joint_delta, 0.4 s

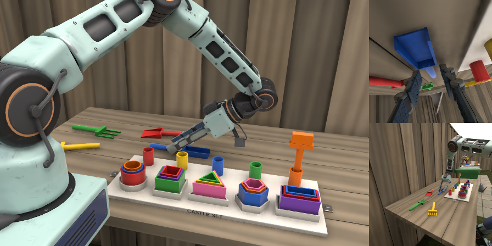R joints 14 65 -35 84 65 97 17, 482 -115 788, 0 80 -60, -100 0 0, 40. Torso joints 276. Base. Camera -315 -347 1202, 89 24 -39, 26 -97 1

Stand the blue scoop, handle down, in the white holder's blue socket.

R500501500499500501501460 B500500500
